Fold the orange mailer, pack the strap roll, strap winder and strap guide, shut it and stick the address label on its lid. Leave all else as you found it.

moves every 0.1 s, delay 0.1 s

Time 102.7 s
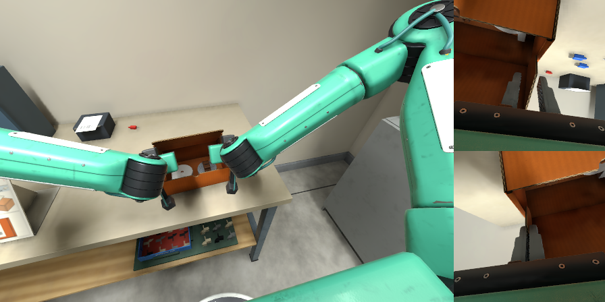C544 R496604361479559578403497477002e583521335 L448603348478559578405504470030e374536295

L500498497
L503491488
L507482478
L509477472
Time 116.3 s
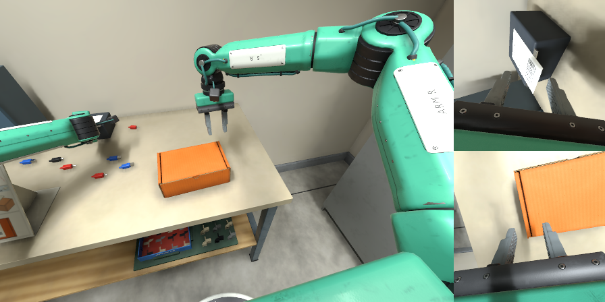C544 R492595371505598483404500473040e572525339 L359609403445547569511586451056e358553282

R501499499 L496502504
L498500502
hold
hold
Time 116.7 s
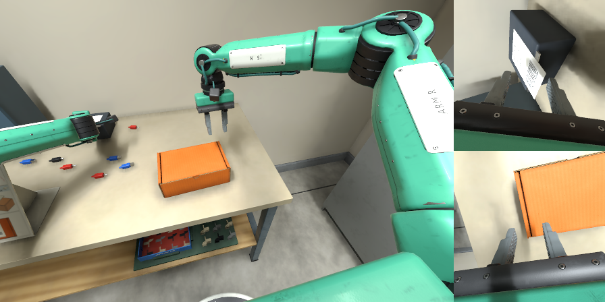C544 R492595371505598483404500473040e572525339 L357611406445547569511586451056e359554283

L501498499501500500484
hold
L501499499
hold
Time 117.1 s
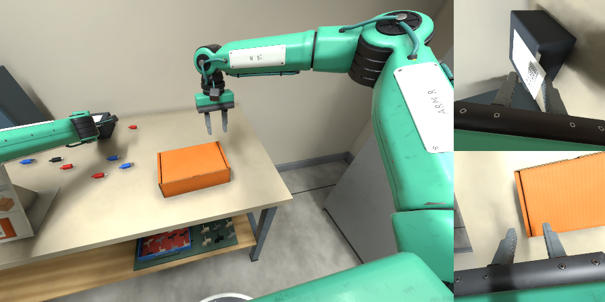C544 R492595371505598483404500473040e572525339 L358610406445546570511587451040e359554283

L501499499500500501460
hold
hold
hold
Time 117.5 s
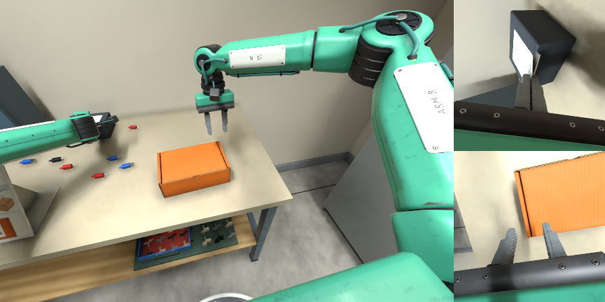C544 R492595371505598483404500473040e572525339 L358610406445545570510587451000e359554283

hold
hold
L502493496
L502484494
L503473489
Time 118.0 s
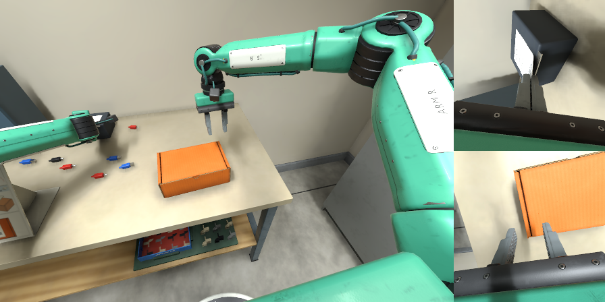C544 R492596371505598483404500473040e572525339 L358608405445546570510587451000e358553282

L503466487
L504462486
L508463485e496480490
L528476483500499500500
